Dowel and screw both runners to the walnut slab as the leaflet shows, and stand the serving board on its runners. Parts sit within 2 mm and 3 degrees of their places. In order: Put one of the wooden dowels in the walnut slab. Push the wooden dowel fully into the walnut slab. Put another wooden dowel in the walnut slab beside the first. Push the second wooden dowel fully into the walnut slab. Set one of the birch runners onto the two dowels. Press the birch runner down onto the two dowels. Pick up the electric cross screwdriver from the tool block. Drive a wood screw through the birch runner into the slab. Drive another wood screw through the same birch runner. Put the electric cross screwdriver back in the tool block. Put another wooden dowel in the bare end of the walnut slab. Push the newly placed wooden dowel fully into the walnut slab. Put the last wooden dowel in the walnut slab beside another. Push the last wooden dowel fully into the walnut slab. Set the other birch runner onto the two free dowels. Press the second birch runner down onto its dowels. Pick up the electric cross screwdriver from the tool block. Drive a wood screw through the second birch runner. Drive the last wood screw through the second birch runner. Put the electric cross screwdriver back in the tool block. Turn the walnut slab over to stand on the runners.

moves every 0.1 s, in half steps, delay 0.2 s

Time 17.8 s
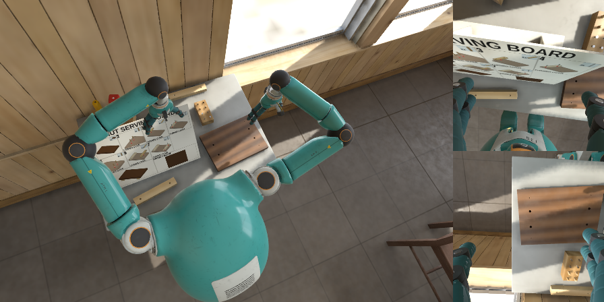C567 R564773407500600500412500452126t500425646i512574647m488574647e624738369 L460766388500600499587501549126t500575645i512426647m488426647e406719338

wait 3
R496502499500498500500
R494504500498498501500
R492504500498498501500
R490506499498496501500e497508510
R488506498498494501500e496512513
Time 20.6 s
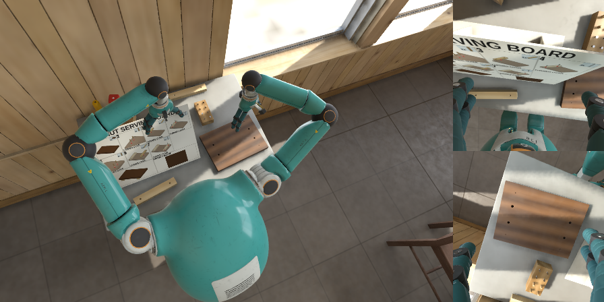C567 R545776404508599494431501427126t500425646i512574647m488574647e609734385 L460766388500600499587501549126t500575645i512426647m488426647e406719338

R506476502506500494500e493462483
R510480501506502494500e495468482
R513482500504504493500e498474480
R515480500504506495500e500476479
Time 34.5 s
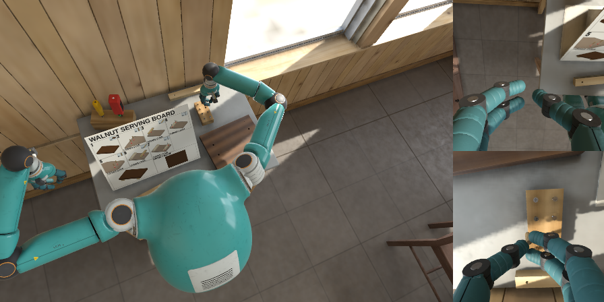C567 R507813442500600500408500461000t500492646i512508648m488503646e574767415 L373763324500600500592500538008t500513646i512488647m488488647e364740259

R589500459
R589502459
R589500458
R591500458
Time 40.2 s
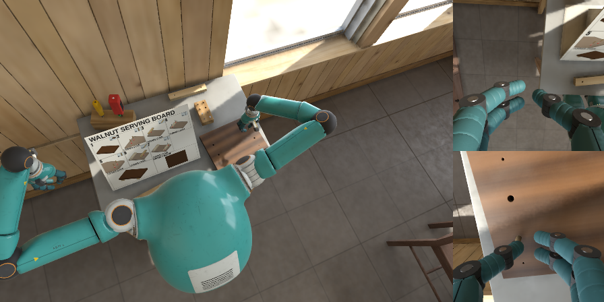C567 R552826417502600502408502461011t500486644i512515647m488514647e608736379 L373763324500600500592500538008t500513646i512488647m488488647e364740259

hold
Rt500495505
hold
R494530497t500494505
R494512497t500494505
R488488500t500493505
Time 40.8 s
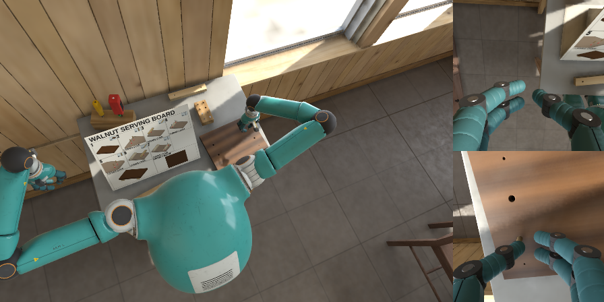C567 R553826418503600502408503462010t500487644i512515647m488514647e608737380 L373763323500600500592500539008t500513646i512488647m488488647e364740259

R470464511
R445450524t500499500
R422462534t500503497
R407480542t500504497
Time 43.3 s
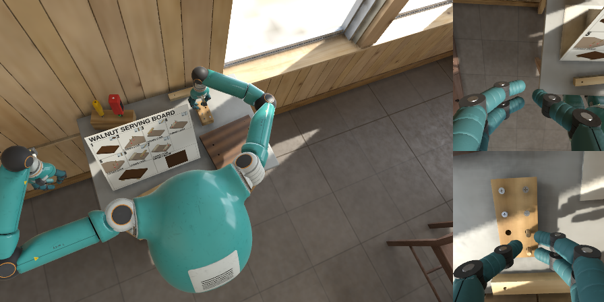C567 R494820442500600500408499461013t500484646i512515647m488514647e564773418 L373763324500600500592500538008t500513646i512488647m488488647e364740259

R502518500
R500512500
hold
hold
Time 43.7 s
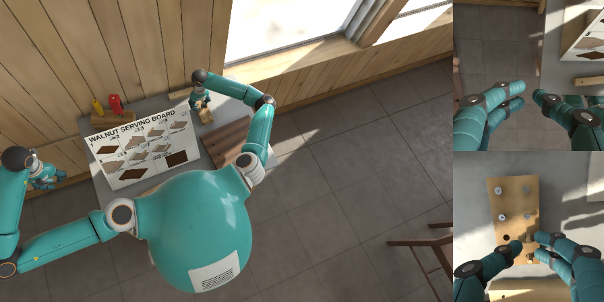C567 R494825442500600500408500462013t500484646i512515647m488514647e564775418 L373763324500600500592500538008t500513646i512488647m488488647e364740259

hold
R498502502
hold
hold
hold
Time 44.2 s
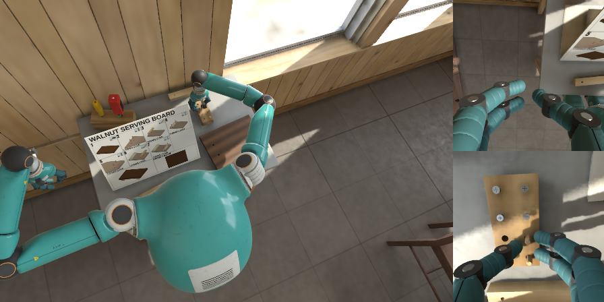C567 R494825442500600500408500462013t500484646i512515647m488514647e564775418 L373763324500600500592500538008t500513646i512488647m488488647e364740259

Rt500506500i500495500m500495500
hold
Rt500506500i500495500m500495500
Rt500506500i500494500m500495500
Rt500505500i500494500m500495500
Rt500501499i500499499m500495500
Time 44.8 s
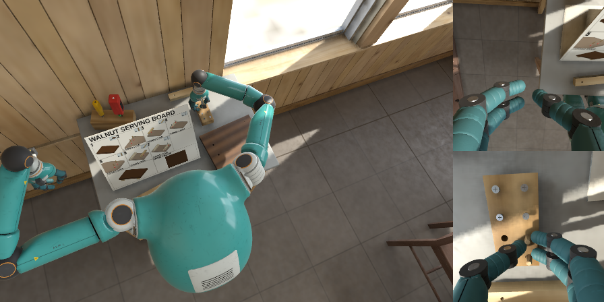C567 R494825442500600500408500462004t500490646i512511647m488510647e564775418 L373763324500600500592500538008t500513646i512488647m488488647e364740259

Rt500504498i500496498m500499499
Rt500506497m500499499
Ri500494498m500499499
hold
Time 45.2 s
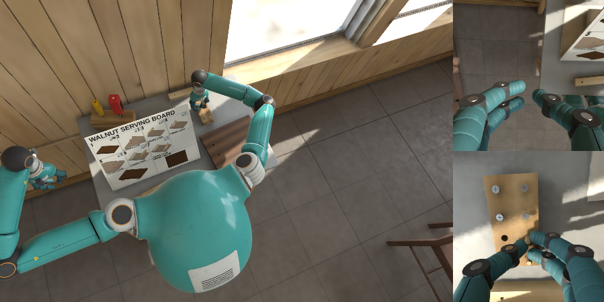C567 R494825442500600500408500462000t500491646i512510647m488506647e564775418 L373763324500600500592500538008t500513646i512488647m488488647e364740259

hold
hold
hold
hold
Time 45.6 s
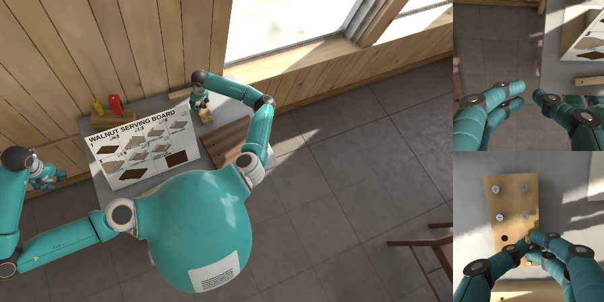C567 R494825442500600500408500462000t500493646i512510647m488505646e564775418 L373763324500600500592500538008t500513646i512488647m488488647e364740259

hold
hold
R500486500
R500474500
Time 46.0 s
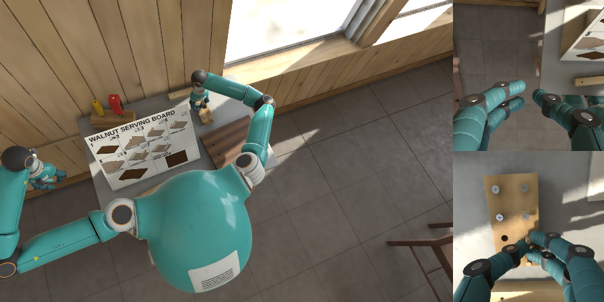C567 R494825442500600500408500462000t500493646i512510647m488505646e564775418 L373763324500600500592500538008t500513646i512488647m488488647e364740259

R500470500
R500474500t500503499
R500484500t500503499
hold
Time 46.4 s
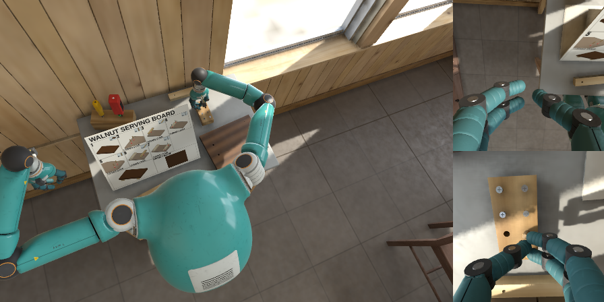C567 R494821442500600500408500461000t500495645i512506646m488505646e564773418 L373763324500600500592500538008t500513646i512488647m488488647e364740259

hold
Rt500503499
hold
Rt500499500i500501500m500501500
Rt500493500i500506500m500506500
Rt500489501i500508501m500508501
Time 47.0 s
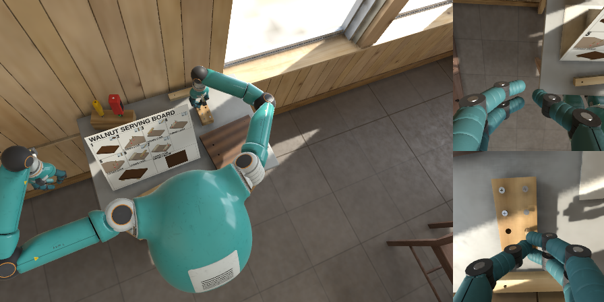C567 R494819442500600500408500461000t500496645i512505646m488505646e563773418 L373763324500600500592500538008t500513646i512488647m488488647e364740259

Ri500508501m500508501
hold
hold
hold
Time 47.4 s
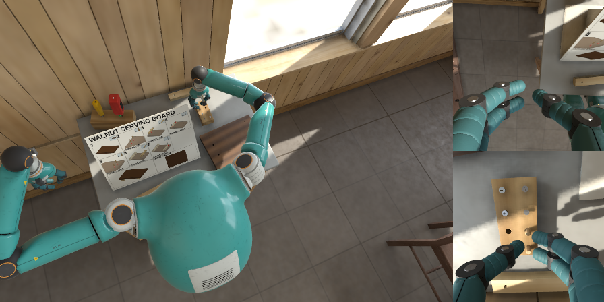C567 R494819442500600500408500461010t500486646i512513647m488513647e563773418 L373763324500600500592500538008t500513646i512488647m488488647e364740259

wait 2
R500508500e502498500
R502518500e506500499
R502520500
R500518500
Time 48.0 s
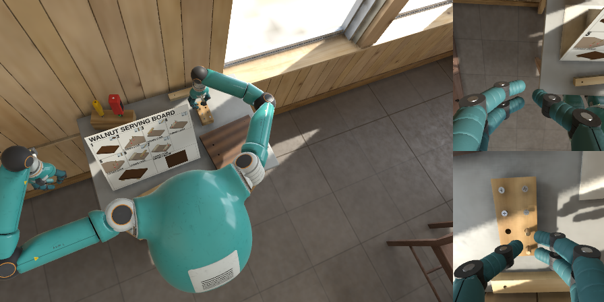C567 R493819442500600500408500461013t500485646i512515647m488515647e563772418 L373763324500600500592500538008t500513646i512488647m488488647e364740259

R500518498
R500516500
R500510500502500500500
R500504500
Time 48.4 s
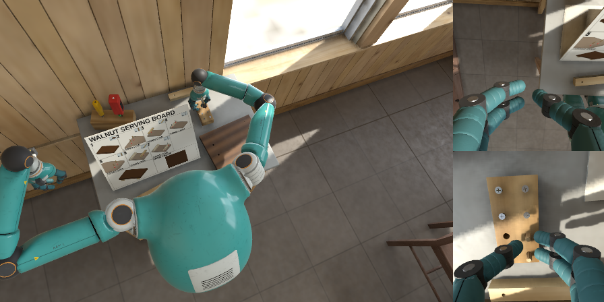C567 R494824442500600500408500461013t500485646i512515647m488515647e564774418 L373763324500600500592500539008t500513646i512488647m488488647e364740259

hold
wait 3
R502500500
hold
hold
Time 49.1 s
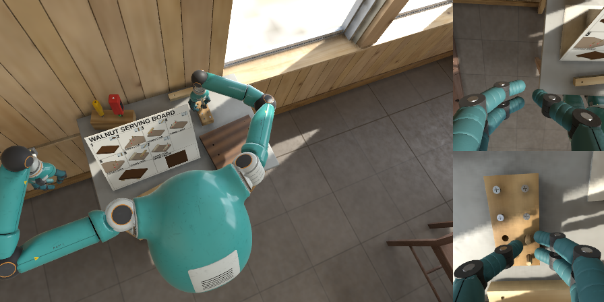C567 R494825442500600501408500462013t500485646i512515647m488515647e564774418 L373763324500600500592500538008t500513646i512488647m488488647e364740259

hold
Rt500506500i500494500m500494500
hold
Rt500506500i500494500m500494500
Rt500506500i500494500m500494500
Rt500502499i500498499m500498499
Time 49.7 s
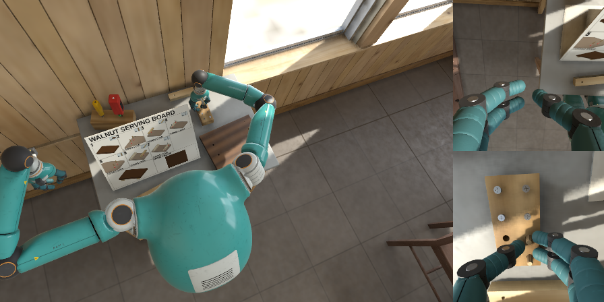C567 R494825442500600501408500462005t500489646i512511647m488511647e564774418 L373763324500600500592500538008t500513646i512488647m488488647e364740259

Rt500504497i500496497m500497498
Rt500504497i500495497
Rt500505498i500494498m500498499
hold
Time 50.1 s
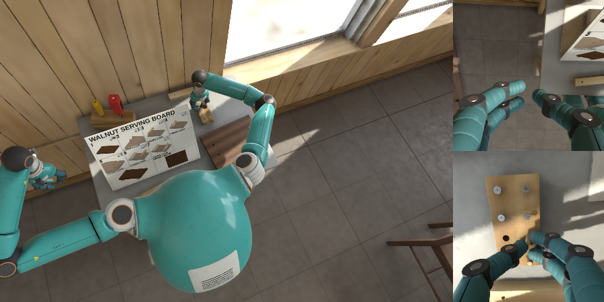C567 R494825442500600501408500462000t500491646i512510647m488506646e564774418 L373763324500600500592500538008t500513646i512488647m488488647e364740259

hold
Rm500499500
hold
hold
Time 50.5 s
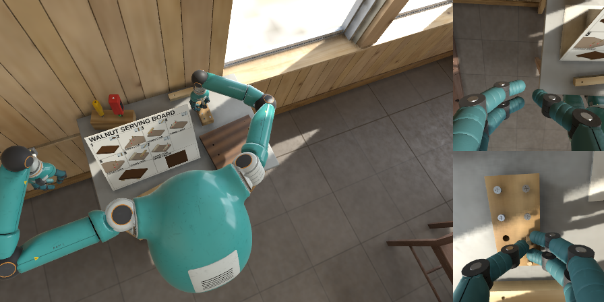C567 R494825442500600501408500462000t500492645i512510647m488505645e564774418 L373763324500600500592500538008t500513646i512488647m488488647e364740259

hold
hold
R500488500
R500474500
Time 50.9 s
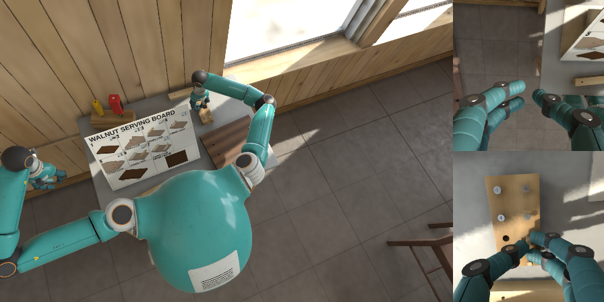C567 R494825442500600501408500461000t500492645i512510647m488504645e564774418 L373763324500600500592500538008t500513646i512488647m488488647e364740259

R500470500
R498474500
R498484500
R500494500
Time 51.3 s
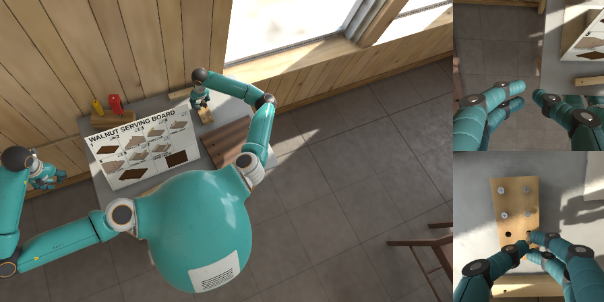C567 R494821442500600501408500461000t500492645i512510647m488504645e564773418 L373763324500600500592500538008t500513646i512488647m488488647e364740259

hold
hold
R507480497i500493497
R518464491i500492497m500499500
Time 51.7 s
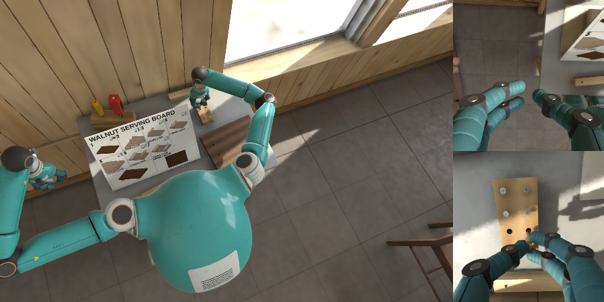C567 R494819442500600501408500461000t500492645i512510647m488504645e564772418 L373763324500600500592500538008t500513646i512488647m488488647e364740259

R545470476
R572484462498502500500
R588494455
R592500454t500505498
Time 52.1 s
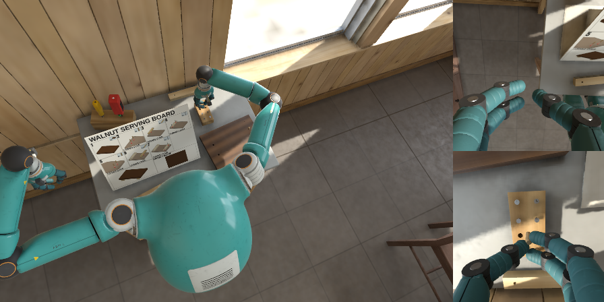C567 R501813439500600501408500461000t500492645i512509647m488504645e569769417 L373763324500600500592500538008t500513646i512488647m488488647e364740259

R590502452
R590502452
R592504452498500502500
R592502452
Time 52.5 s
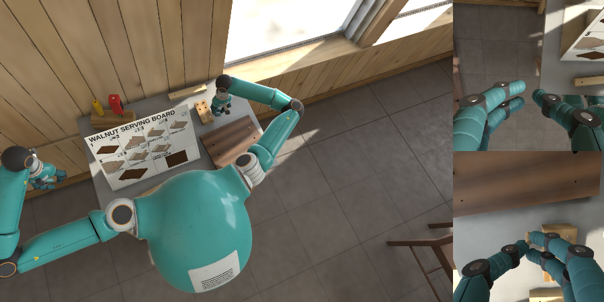C567 R519813430500600501407501462000t500492645i512509647m488504645e590763406 L373763324500600500592500538008t500513646i512488647m488488647e364740259

R592500454
R592502454498500500500
R592502454e516380391
R590502456
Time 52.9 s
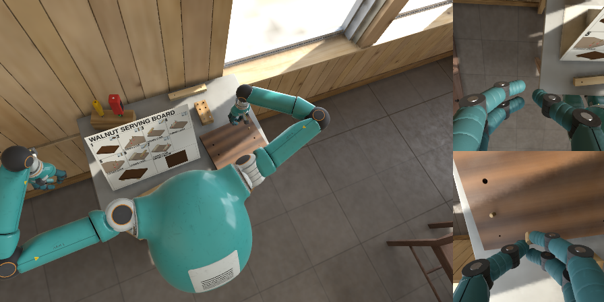C567 R542814418500600501408500462000t500492645i512509647m488504645e606744387 L373763324500600500592500538008t500513646i512488647m488488647e364740259

R574510463
R554524471
R532534483
R513534494
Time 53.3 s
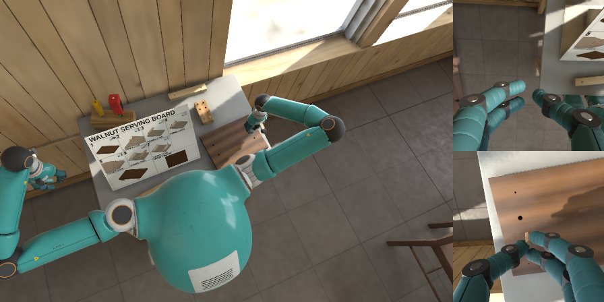C567 R559816409500600500408500462000t500492645i512509647m488504645e607722365 L373763324500600500592500539008t500513646i512488647m488488647e364740259

R502522498
hold
hold
hold
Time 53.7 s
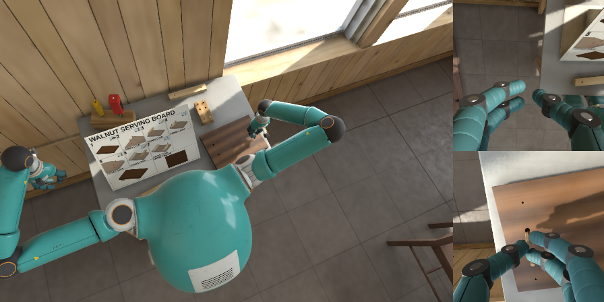C567 R562822408500600500408500462000t500492645i512509647m488504645e607721365 L373763324500600500592500539008t500513646i512488647m488488647e364740259

R502510502498500502500
R503520505495500503500
R504520503495500503500
R502514500
R500512500
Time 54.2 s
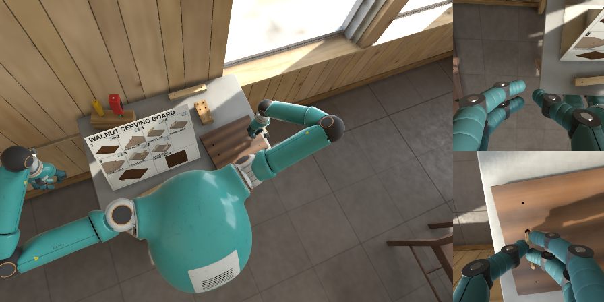C567 R562824408499600498408498462000t500492645i512509647m488504645e607723366 L373763324500600500592500538008t500513646i512488647m488488647e364740259

R498510500
R500506500
hold
hold
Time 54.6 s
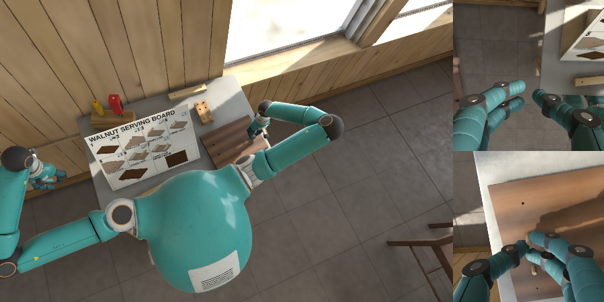C567 R562826408498600497408497462000t500492645i512509647m488504645e607724368 L373763324500600500592500538008t500513646i512488647m488488647e364740259

R500500500
hold
hold
Rt500504499
R500500500
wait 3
Rt500503499i500495498
Rt500501500i500498500
Rt500499500i500501500m500501500
Rt500498500i500502500m500503500
Rt500496499i500503499m500504500
Rt500495499i500504499m500506500
Rt500494500i500505500m500507501
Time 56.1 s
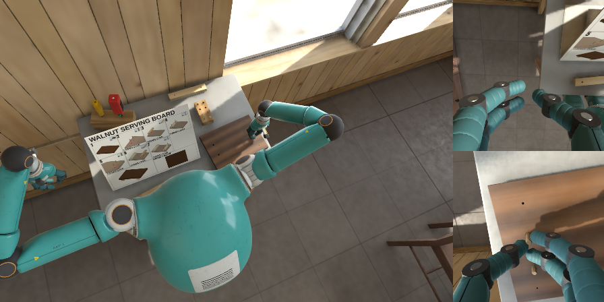C567 R562826408498600497408497462000t500491646i512511648m488505645e607724368 L373763324500600500592500538008t500513646i512488647m488488647e364740259

Ri500503500m500506501
Rt500498500i500501500m500505501
hold
R500496500
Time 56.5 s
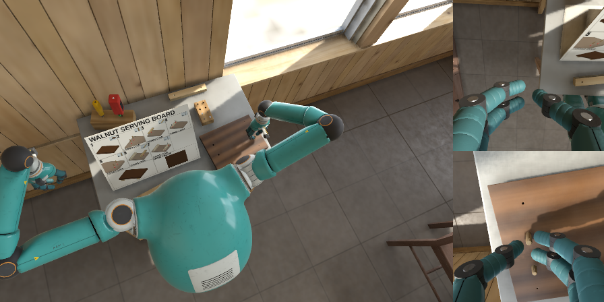C567 R562826408498600497408497462010t500486645i512515647m488511646e607724368 L373763324500600500592500538008t500513646i512488647m488488647e364740259

R498484500502500498500
R495476495505500497500
R486482485505500497500
R481494482
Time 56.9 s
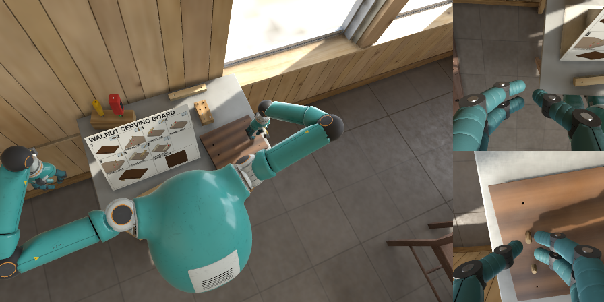C567 R562825408498600498408498462013t500485645i512515647m488514646e607723367 L373763324500600500592500538008t500513646i512488647m488488647e364740259

R484508487
R493518493
R498520498
R498522498
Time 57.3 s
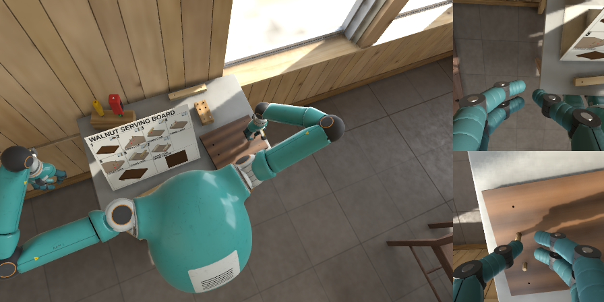C567 R559823405500600500408500462013t500485645i512515647m488514646e607722366 L373763324500600500592500538008t500513646i512488647m488488647e364740259

R498524498t500500501
R498526498
R496530497
R496532497t500499502
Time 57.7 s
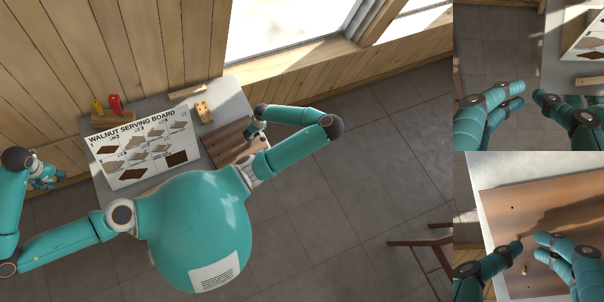C567 R559825405501600501408501462012t500485644i512515647m488514646e607723368 L373763324500600500592500538008t500513646i512488647m488488647e364740259

R496534497t500499503
R496536497t500498503
R495536495t500497504
hold
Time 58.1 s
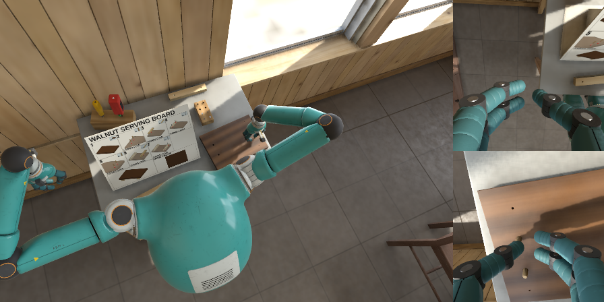C567 R559827405502600502408503462011t500486643i512515647m488514646e607724369 L373763324500600500592500538008t500513646i512488647m488488647e364740259

Rt500496505
Rt500495505
R495530495t500487505i500506500m500506500
R494512497t500476504i500514500m500515500
